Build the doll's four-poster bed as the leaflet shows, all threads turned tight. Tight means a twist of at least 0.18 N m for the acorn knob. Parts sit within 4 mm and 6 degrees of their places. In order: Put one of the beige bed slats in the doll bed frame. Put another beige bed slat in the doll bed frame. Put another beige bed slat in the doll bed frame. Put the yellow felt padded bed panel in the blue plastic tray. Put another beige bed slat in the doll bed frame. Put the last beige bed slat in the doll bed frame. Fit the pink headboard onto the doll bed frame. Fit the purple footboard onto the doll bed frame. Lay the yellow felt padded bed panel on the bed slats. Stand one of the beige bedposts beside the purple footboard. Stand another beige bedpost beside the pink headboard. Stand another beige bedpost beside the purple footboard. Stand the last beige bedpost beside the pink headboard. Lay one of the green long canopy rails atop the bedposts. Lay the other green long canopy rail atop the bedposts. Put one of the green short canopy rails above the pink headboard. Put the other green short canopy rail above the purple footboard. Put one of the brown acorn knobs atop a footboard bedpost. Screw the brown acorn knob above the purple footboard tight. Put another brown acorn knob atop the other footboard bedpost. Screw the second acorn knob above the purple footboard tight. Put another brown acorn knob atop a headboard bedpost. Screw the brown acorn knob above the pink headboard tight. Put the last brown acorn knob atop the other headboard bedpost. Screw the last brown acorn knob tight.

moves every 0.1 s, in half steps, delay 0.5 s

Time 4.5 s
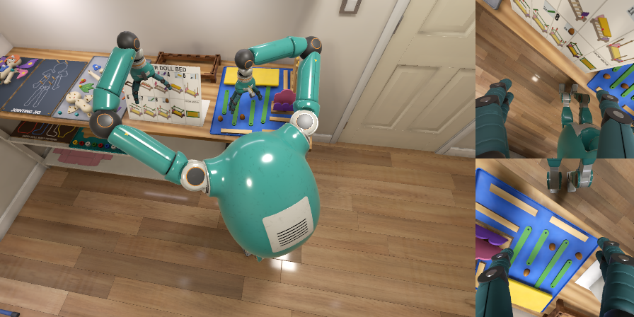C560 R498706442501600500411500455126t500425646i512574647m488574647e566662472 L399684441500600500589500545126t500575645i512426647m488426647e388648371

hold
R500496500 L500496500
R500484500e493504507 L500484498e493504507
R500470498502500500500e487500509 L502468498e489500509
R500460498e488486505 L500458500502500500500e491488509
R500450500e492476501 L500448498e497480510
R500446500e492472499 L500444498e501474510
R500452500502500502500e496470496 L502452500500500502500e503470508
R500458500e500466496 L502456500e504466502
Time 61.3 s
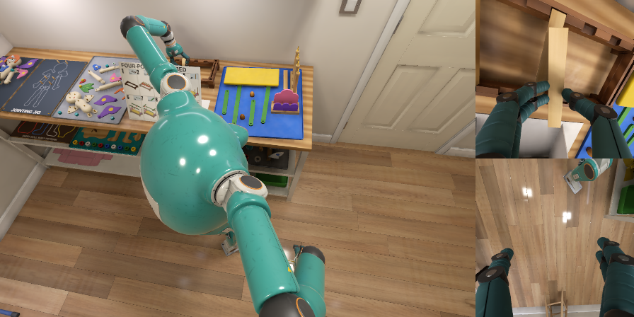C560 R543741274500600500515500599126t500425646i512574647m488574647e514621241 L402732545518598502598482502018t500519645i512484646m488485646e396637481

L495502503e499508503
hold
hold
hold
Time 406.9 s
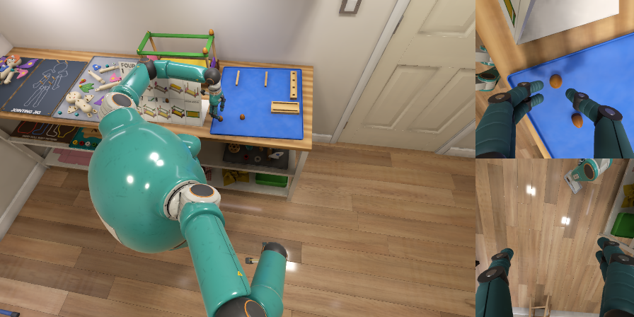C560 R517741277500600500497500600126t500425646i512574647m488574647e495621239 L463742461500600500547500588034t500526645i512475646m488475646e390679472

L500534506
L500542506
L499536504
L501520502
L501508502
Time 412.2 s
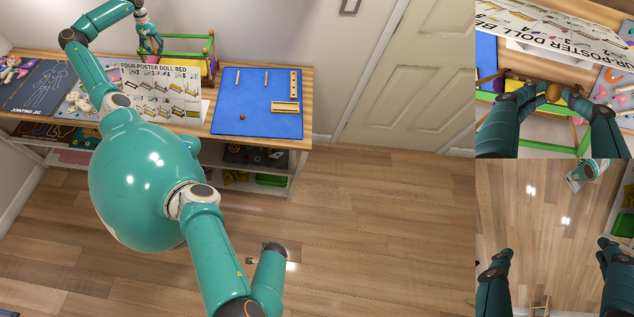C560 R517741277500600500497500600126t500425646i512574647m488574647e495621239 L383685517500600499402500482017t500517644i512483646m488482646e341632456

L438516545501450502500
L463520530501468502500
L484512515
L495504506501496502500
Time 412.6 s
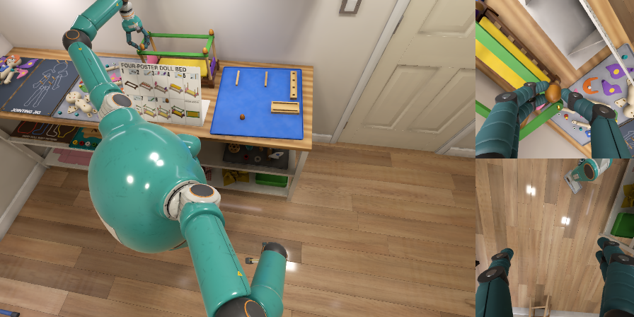C560 R517741277500600500497500600126t500425646i512574647m488574647e495621239 L360687533500600499433500426017t500517644i512483646m488482646e345637460

hold
hold
hold
hold
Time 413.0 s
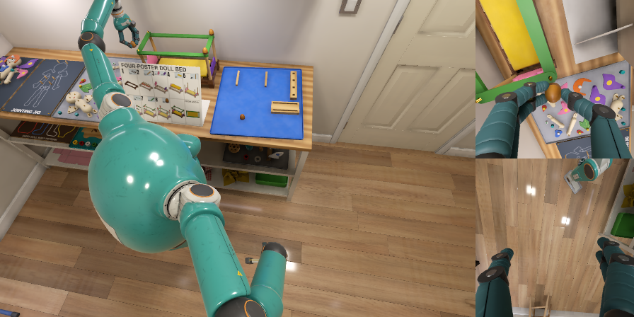C560 R517741277500600500497500600126t500425646i512574647m488574647e495621239 L350691539500600499455499411017t500517644i512483646m488482646e352643466

L513500494
L526500490
L524504491
L517508495
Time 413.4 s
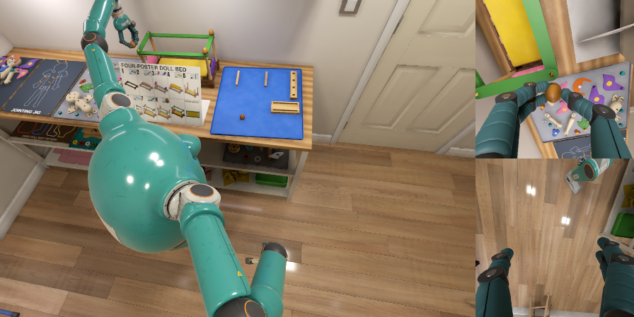C560 R517741277500600500497500600126t500425646i512574647m488574647e495621239 L350691540500600499456499410017t500517644i512483646m488482646e352643466

hold
hold
L500500500
hold
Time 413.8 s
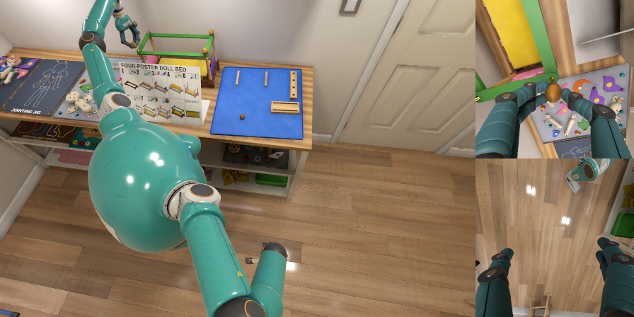C560 R517741277500600500497500600126t500425646i512574647m488574647e495621239 L354691538499600499455499410017t500517644i512483646m488482646e350642465

hold
L500504500
L500508500
L500510500
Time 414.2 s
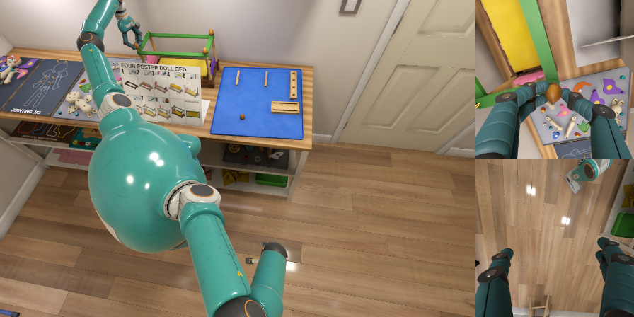C560 R517741277500600500497500600126t500425646i512574647m488574647e495621239 L355692538500600499456499410017t500517644i512483646m488482646e349642464

L500510500
L500510500
L498510501
Lt500482492m500516494
L500500500
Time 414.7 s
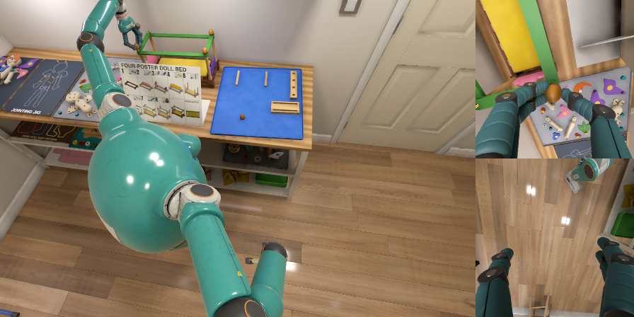C560 R517741277500600500497500600126t500425646i512574647m488574647e495621239 L355694538500600499455499411017t500517644i512483646m488482646e349642464

hold
hold
hold
hold
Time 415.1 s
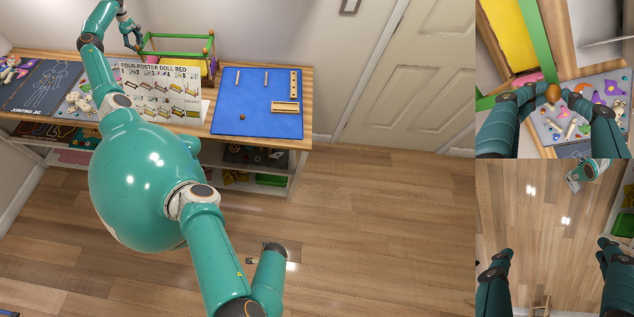C560 R517741277500600500497500600126t500425646i512574647m488574647e495621239 L355694538500600500455500410017t500517644i512483646m488482646e349642464

hold
L500500500499522498500
L498500501501548498500
L498500501502578499500
L498500501502602499500
L498502501500612500500
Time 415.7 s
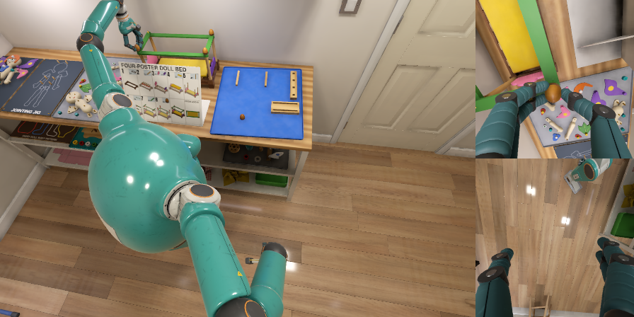C560 R517741277500600500497500600126t500425646i512574647m488574647e495621239 L355694538499600500455499410017t500517644i512484646m488482646e349642464

L498502501500614500500
L501500502502614499500
L499500502502614499500
L499500502502614499500
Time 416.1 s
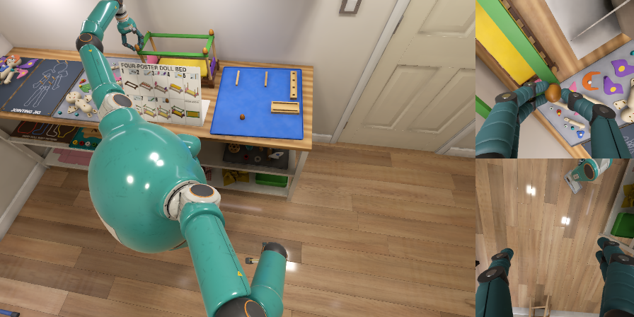C560 R517741277500600500497500600126t500425646i512574647m488574647e495621239 L355694538500600500416500446017t500517644i512483646m488482646e348642464

L501502502502612499500
L501502502502612501500
L501500502502614501500
L501500502500614500500
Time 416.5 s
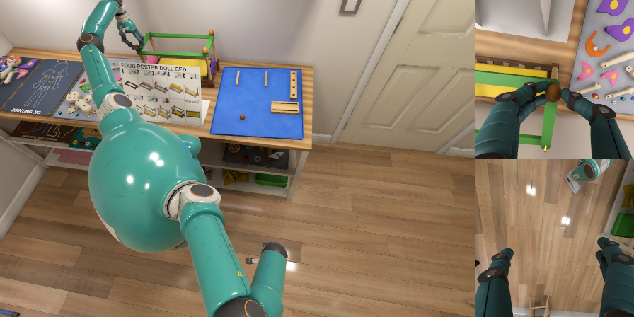C560 R517741277500600500497500600126t500425646i512574647m488574647e495621239 L354694539501600500404501528017t500517644i512483646m488482646e349643464

L502500501500614500500
L502500499502614499500
L502500499502614499500
L500500500502614501500
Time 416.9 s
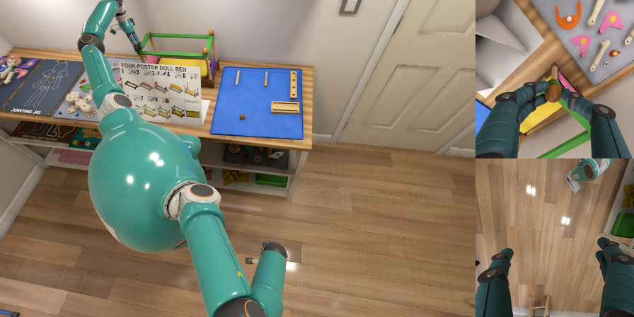C560 R517741277500600500497500600126t500425646i512574647m488574647e495621239 L354694539500600500457500590017t500517644i512484646m488482646e349643465

L502502499502614501500
L502500499502614499500
L502500499500614500500
L500500500500614500500
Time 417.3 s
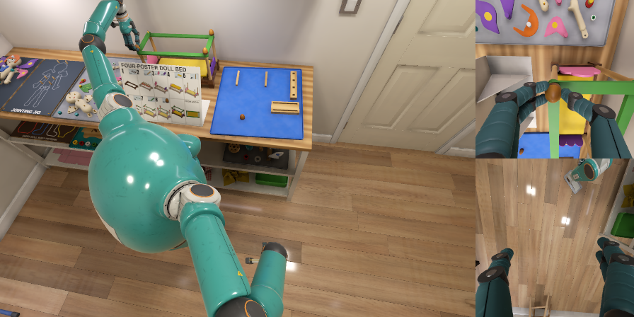C560 R517741277500600500497500600126t500425646i512574647m488574647e495621239 L355694539501600500549500587017t500517644i512484646m488482646e350644465

L499500498502614499500
L499500498502614499500
L499500498502614499500
L499502498502614499500
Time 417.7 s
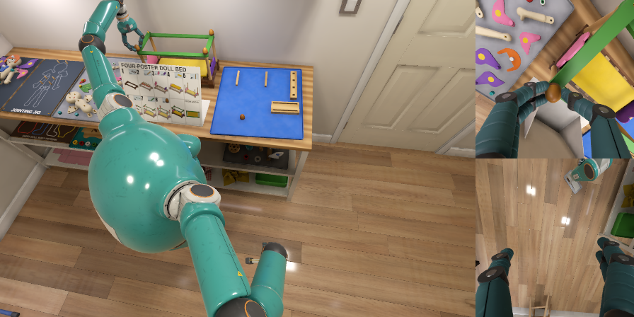C560 R517741277500600500497500600126t500425646i512574647m488574647e495621239 L355694539500600500598500521017t500517644i512484646m488482646e349644465

L499500498502614499500
L499500498502614499500
L499502498502606499500
L500500500500566500500
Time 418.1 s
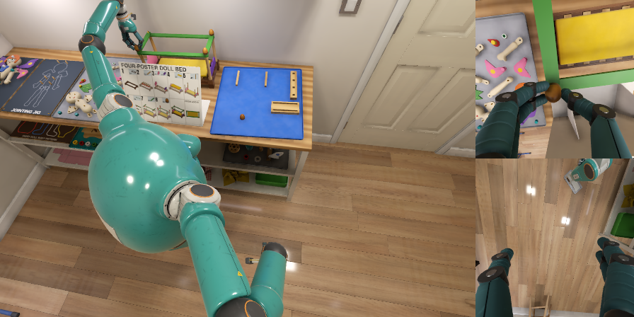C560 R517741277500600500497500600126t500425646i512574647m488574647e495621239 L355695539501600500586499449017t500517645i512484646m488483646e349644465

L500500500500524500500
hold
hold
L500500500500494500500t500487495i500511496m500512496
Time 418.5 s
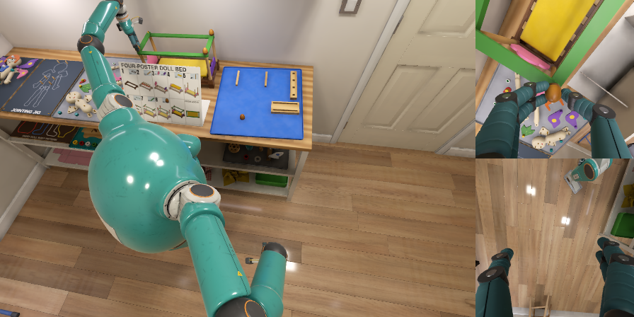C560 R517741277500600500497500600126t500425646i512574647m488574647e495621239 L355695538501600500521500402017t500517645i512484646m488483646e348644464

L500500500500482500500t500495499i500504499m500504499
L500500500498444501500t500501500i500499500m500499500
L501502502498406501500t500502500i500498500m500498500
L501502502498388501500t500503499i500496500m500497500
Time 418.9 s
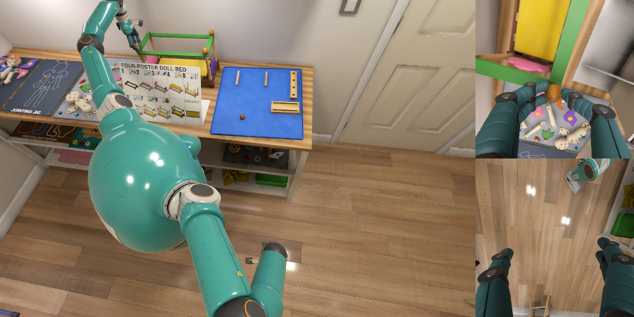C560 R517741277500600500497500600126t500425646i512574647m488574647e495621239 L355695538501600500510500401017t500517645i512484646m488483646e348644464

L501502502500384500500m500497500
L501500502500382500500m500498500
L501500502498382501500t500502500i500498500e504494499
L501500502498384499500
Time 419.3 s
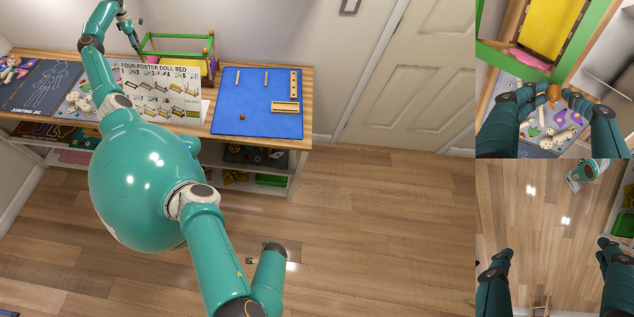C560 R517741277500600500497500600126t500425646i512574647m488574647e495621239 L355695538500600500548500412021t500519645i512482646m488481646e348644464

L499500502499384498500t500502501m500499500
L497498503500384500500t500502501i500499500
L498500501498384501500
L498500501498382501500
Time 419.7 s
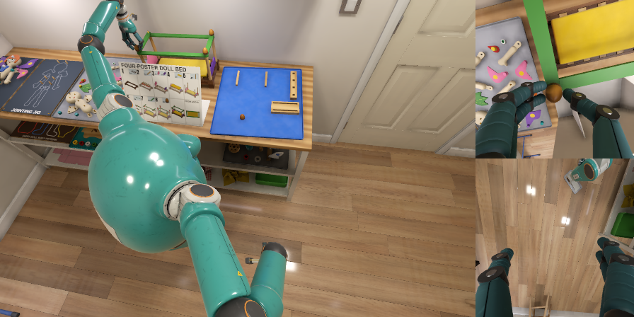C560 R517741277500600500497500600126t500425646i512574647m488574647e495621239 L355695539500600500598500480025t500521644i512479646m488478646e349644465

L498500501498382501500
L498500501498384501500i500499500
L498502501498384501500
L498502501500384500500
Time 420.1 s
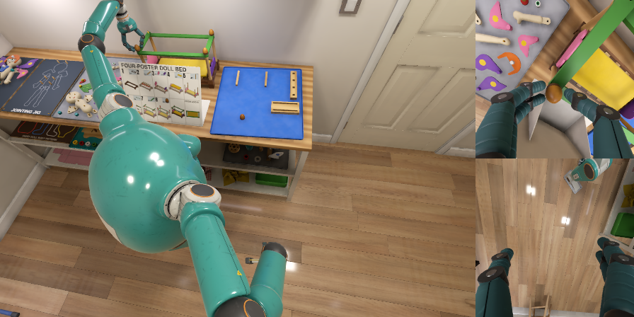C560 R517741277500600500497500600126t500425646i512574647m488574647e495621239 L355695539501600500571500570029t500524645i512478646m488477646e349644465

L499500498500384500500
L499498498498382499500
L499500498498382499500
L499502498498384501500
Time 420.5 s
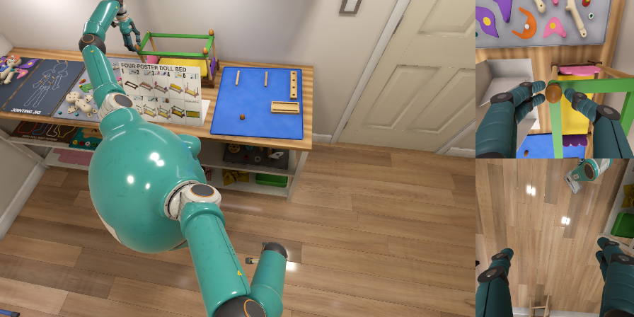C560 R517741277500600500497500600126t500425646i512574647m488574647e495621239 L355695539500600500503500600029t500524645i512477646m488477646e350644465

L499500498498384501500
L499500498500384500500
L501500498500382500500
L501500498498382501500
